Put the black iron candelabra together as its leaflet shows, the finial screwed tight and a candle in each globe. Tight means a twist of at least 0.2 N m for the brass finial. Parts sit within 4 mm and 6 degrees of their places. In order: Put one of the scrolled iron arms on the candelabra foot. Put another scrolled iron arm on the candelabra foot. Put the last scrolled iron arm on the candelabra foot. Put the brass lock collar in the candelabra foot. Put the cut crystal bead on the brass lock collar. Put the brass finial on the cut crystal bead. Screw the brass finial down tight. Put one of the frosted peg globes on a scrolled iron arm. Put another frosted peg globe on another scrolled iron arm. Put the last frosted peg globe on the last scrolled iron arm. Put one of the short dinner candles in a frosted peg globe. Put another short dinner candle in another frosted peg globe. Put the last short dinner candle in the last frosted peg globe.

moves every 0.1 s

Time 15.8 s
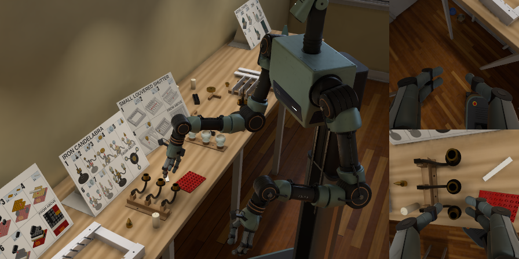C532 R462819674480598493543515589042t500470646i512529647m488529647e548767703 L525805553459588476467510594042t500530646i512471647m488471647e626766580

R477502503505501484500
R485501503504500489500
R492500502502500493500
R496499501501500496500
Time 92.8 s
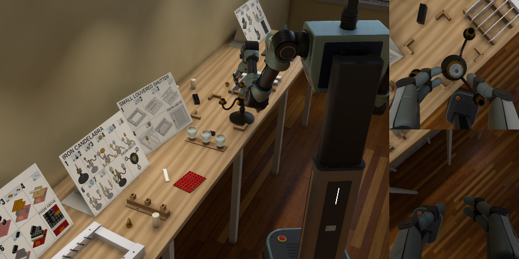C532 R690782825496594535592490538034t500474646i512526647m488525646e692771738 L555791835492595531595498530047t500533646i512469647m488469647e559765742

L477505461499476495500
L476519459501475496500
L477524459503476497500
L477524460504476498500
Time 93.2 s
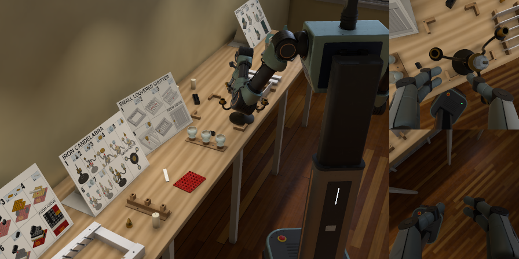C532 R690782825496594535592490538034t500474646i512526647m488525646e692771738 L544796817488595528577491563047t500533646i512469647m488469647e544762725

L478524462504477498500
L481520467504480498500
L486515474503485498500
L491510481502489499500
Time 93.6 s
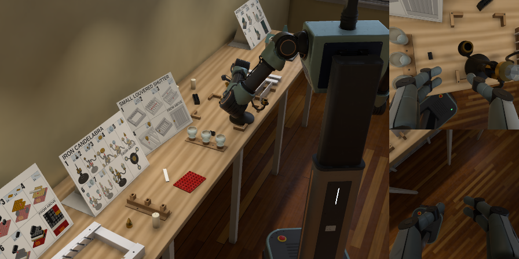C532 R689782825496594535592490538034t500474646i512526647m488525646e692771738 L536804804483594529556485582047t500533646i512469647m488469647e532753708

L495506489501493499500
L497503494
L499500497500499500500
hold
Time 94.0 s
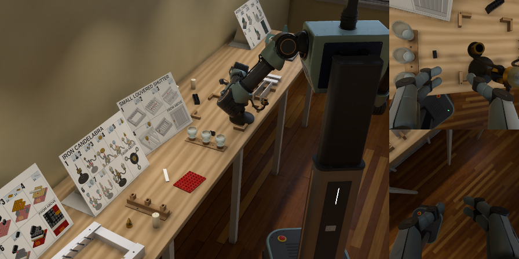C532 R690782825496594535592490538034t500474646i512526647m488525646e692771738 L534806801482594529550483585047t500533646i512469647m488469647e530751706

hold
hold
L501499499 B499502503
B496508511
B490517522
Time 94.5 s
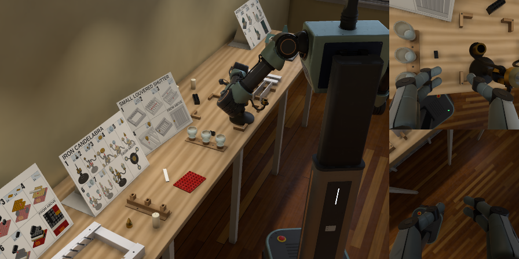C532 R688782825495594535592490539034t500474646i512526647m488525646e691771738 L533806799481594529549484585047t500533646i512469647m488469647e529751704

B484526535
B479535546
B474543558
B470549566
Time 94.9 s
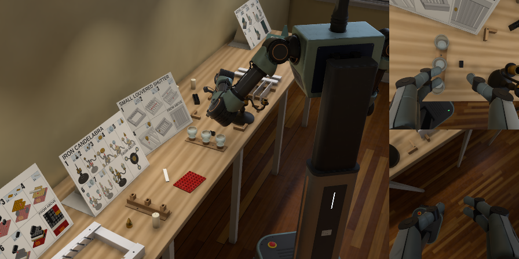C532 R660782820491594534586491550034t500474646i512526647m488525646e674771734 L509806776478594526538484591047t500533646i512469647m488469647e517750680

B467552571
B464557578
B463557580
B462558582
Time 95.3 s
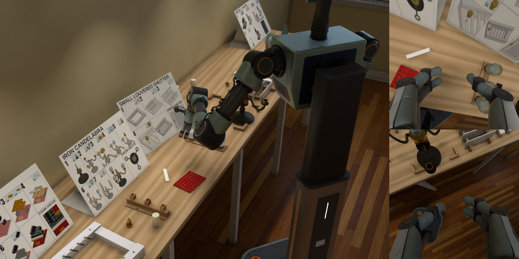C532 R619782807485594532575490565034t500474646i512526647m488525646e646771724 L479806736474594522521484596047t500533646i512469647m488469647e504750638

B462559582
B463557579
B466554575
B468550570
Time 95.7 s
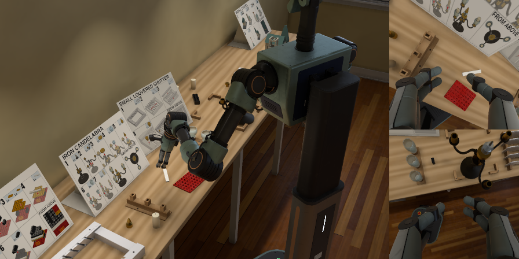C532 R569782778477594527556490582034t500474646i512526647m488525646e620771707 L453806672469594514496484599047t500533646i512469647m488469647e502751590

B474543559
B478536549
B483529540
B488520528
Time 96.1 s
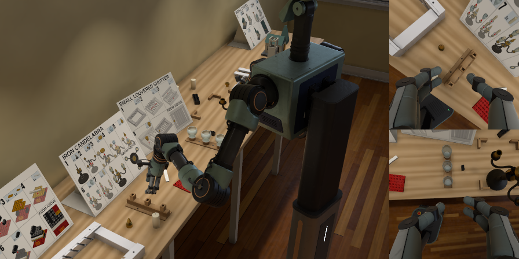C532 R545782755474594524543490589034t500474646i512526647m488525646e606771693 L445806633467594510481483597047t500533646i512469647m488469647e506751560

B494511515
hold
hold
hold
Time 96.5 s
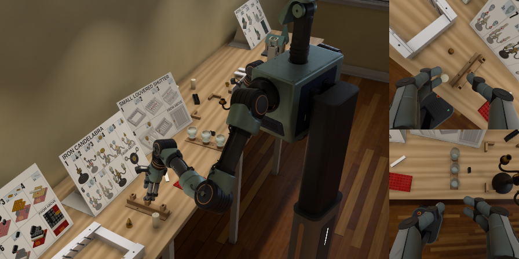C532 R541782751473594523541490591034t500474646i512526647m488525646e603771690 L445806627467594509478483596047t500533646i512469647m488469647e507751555

hold
hold
hold
hold
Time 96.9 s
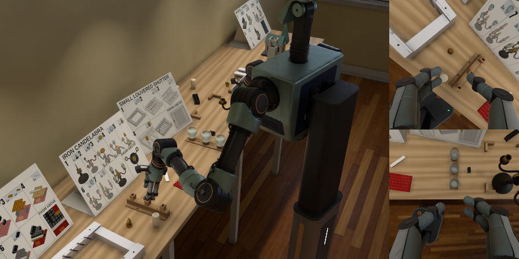C532 R541782751473594523541490591034t500474646i512526647m488525646e603771690 L444806627467594509478484596047t500533646i512469647m488469647e507751555

hold
hold
hold
L492510499500496496500t500497500i500503500m500503500
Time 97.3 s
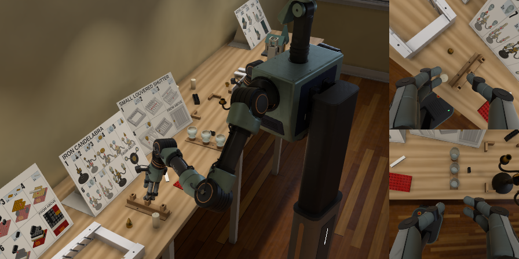C532 R541782751473594523541490591034t500474646i512526647m488525646e603771690 L444806627467594509479484596047t500533646i512469647m488469647e507751555

L482523498500492491500t500495499i500503499m500503499
L474534499500488487500t500497500i500503500m500503500
L471537499500487486500t500495499i500504500m500504500
L470538499499487486500t500501500i500501500m500501500
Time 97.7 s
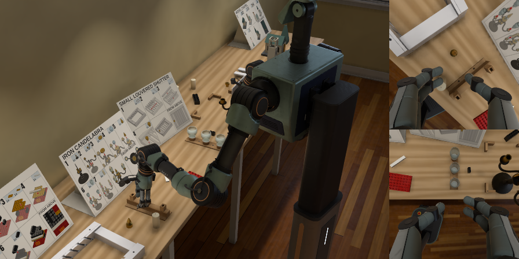C532 R541782751473594523541490591034t500474646i512526647m488525646e603771690 L435819626482598505462489592040t500529646i512472647m488472647e502757568

L471536498498487487500t500501500
L478528499498489490500m500499500
L484521499498492493500
L490514499499495496500
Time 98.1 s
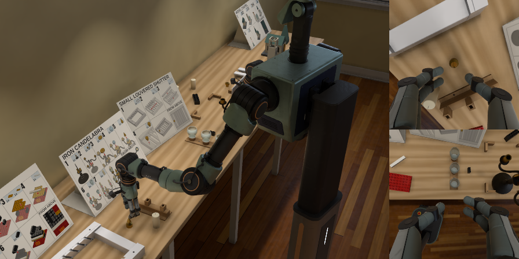C532 R541782751473594523541490591034t500474646i512526647m488525646e603771690 L426831626497600501448497586040t500529645i512472646m488472646e494758585

L495508499499497498500
L498503499499498499500
hold
hold
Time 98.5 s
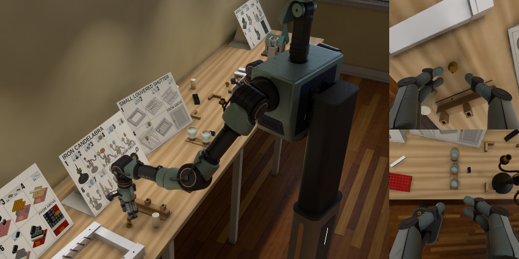C532 R541782751473594523541490591034t500474646i512526647m488525646e603771690 L424834626500600500445500584040t500529645i512472646m488472646e492758589

hold
L502507499
L502516499
L502521499
L501520499501500501500
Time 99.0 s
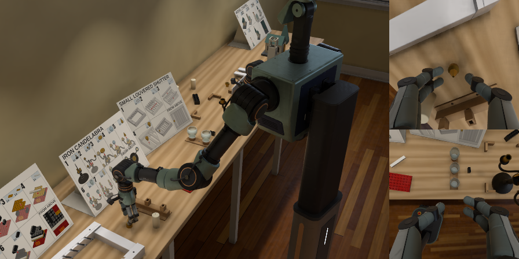C532 R541782751473594523541490591034t500474646i512526647m488525646e603771690 L424840626500600500445500584040t500529645i512472646m488472646e492758591

L501518499
L502515500
L501511500
L501507500
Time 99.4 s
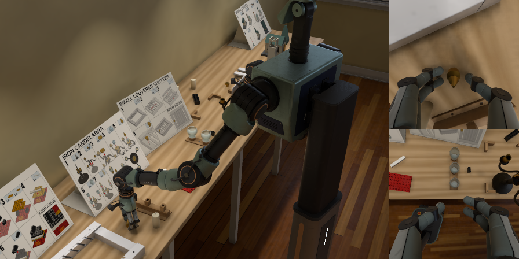C532 R541782751473594523541490591034t500474646i512526647m488525646e603771690 L424847626500600501445499584040t500529645i512472646m488472646e492758594

hold
L502500500
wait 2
Lt500495500i500504500m500504500
hold
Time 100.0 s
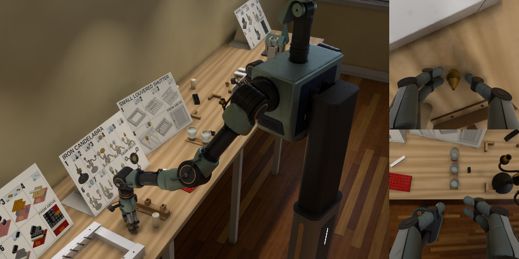C532 R541782751473594523541490591034t500474646i512526647m488525646e603771690 L424848626499600500445499584040t500529645i512472646m488472646e491758595

L501500500t500495500i500504500m500504500
Lt500495500i500504500m500504500
L501500500500500500500t500495500i500504500m500504500
Lt500495500i500504500m500504500
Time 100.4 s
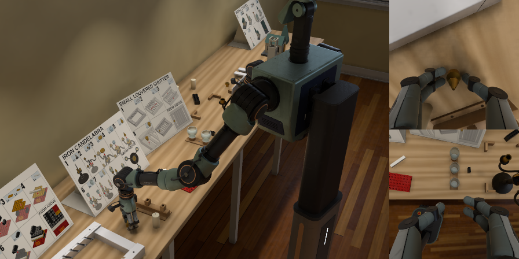C532 R541782751473594523541490591034t500474646i512526647m488525646e603771690 L424848626500600500445500584028t500522645i512477646m488477646e491758595

Lt500495500i500504500m500504500
Lt500495500i500504500m500504500
Lt500495500i500504500m500504500
Lt500495500i500499500m500504500
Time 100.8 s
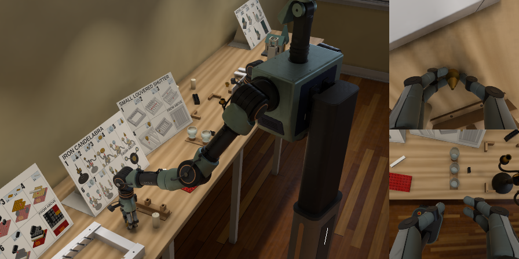C532 R541782751473594523541490591034t500474646i512526647m488525646e603771690 L424848626499600501445499584020t500518646i512481646m488481646e491758595

Lt500500499m500504500
Lt500496498i500503499m500501499
Lt500491496i500507498m500505498
Lt500485494i500511497m500508497
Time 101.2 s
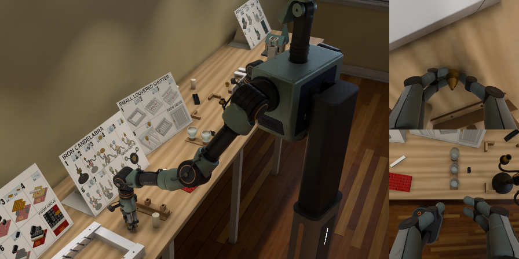C532 R541782751473594523541490591034t500474646i512526647m488525646e603771690 L424848626499600500445499584019t500517645i512481646m488482646e491758595

L502496499i500510497m500510497
L502489500
L501478500
L501468501
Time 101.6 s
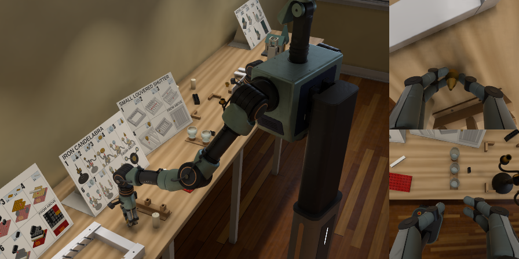C532 R541782751473594523541490591034t500474646i512526647m488525646e603771690 L424842626499600500445500584016t500516645i512482646m488482646e492759592

L503462509501501501500
L508462524503502503500
L511464535504503505500
L513468540504503505500
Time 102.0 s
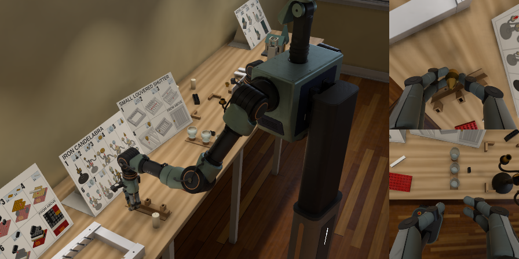C532 R541782751473594523541490591034t500474646i512526647m488525646e603771690 L427828636494600504448493585016t500516645i512482646m488482646e495760588

L513469541504503505500
L513468543504504505500
L512468542504504505500
L512467542504504505500
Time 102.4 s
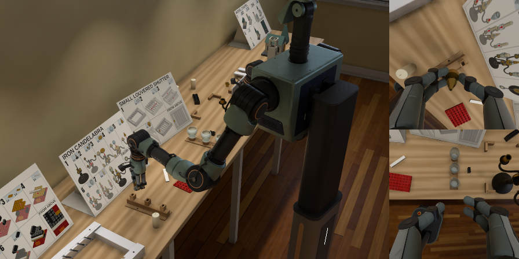C532 R541782751473594523541490591034t500474646i512526647m488525646e603771690 L431815653488599510453485587016t500516645i512482646m488482646e499763595

L513468541504503506500
L513468543505503506500
L513469541504503506500
L512468541504504506500
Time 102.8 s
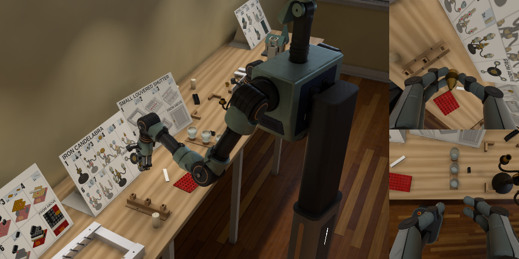C532 R541782751473594523541490591034t500474646i512526647m488525646e603771690 L435804668481597516458477588016t500515645i512482646m488482646e504765606

L512468542504504506500
L512469541504503506500
L511472537504503505500
L510476530503502504500
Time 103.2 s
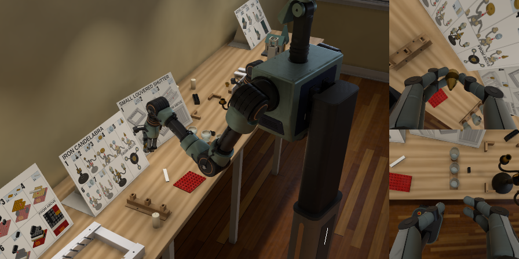C532 R541782751473594523541490591034t500474646i512526647m488525646e603771690 L440791687474594523465469588016t500515645i512482646m488482646e509765621

L507482522502502503500
L505487515501501503500
L503493507
L502496503t500489496i500510497m500511496
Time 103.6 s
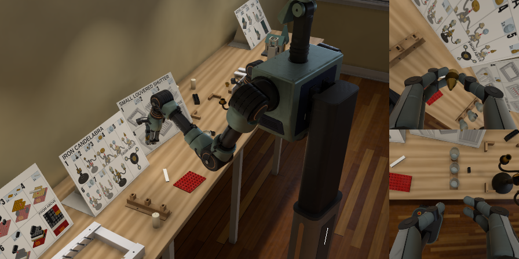C532 R541782751473594523541490591034t500474646i512526647m488525646e603771690 L442787693471593524467467588016t500515645i512482646m488482646e512764628

hold
hold
hold
hold
B501499497
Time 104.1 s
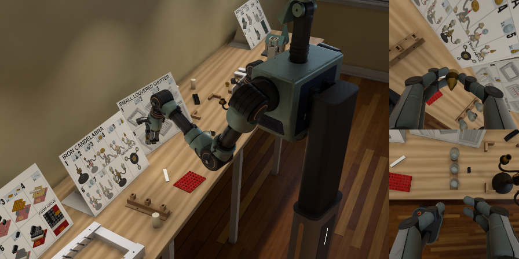C532 R541782751473594523541490591034t500474646i512526647m488525646e603771690 L442787693471593524467467588016t500516645i512483646m488483646e512763628

B503494489
B506487478
B509480465
B512474454
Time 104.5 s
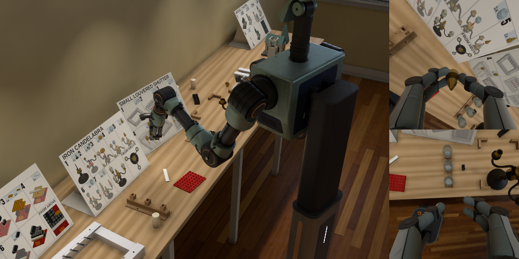C532 R549781757474594524546490588034t500474646i512526647m488525646e608771694 L446787705473593526472466590016t500516645i512483646m488483646e514763637

B515467443
B517461434
B518458427
B519456422
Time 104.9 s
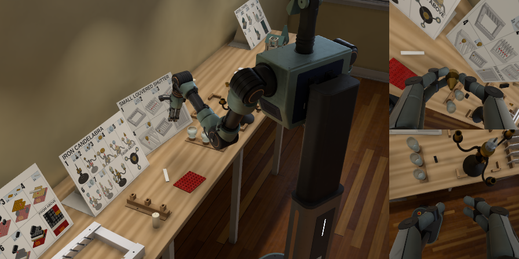C532 R579782779479594528561490578034t500474646i512526647m488525646e624771704 L468787745478593530488467594016t500516645i512483646m488483646e522763666

B519454418
B519453417
B519453419
B519455423
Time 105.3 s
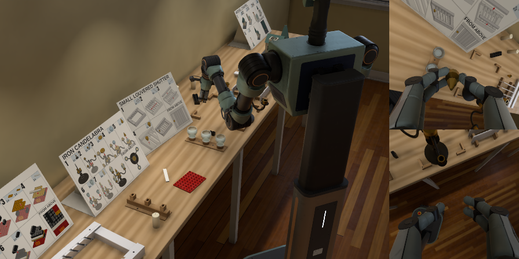C532 R621782796486594532578490562034t500474646i512526647m488525646e648771713 L505787789485593534510467594016t500516645i512483646m488483646e539763699

B518457425
B516463434
B515467441
B513472450
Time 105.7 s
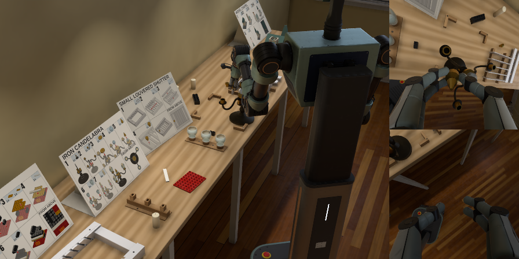C532 R659782803492594534588490546034t500474646i512526647m488525646e669771716 L545787819492593537529467590016t500516645i512483646m488483646e560764724

B510479462
B507486474
B503493487
L497499498501500499500
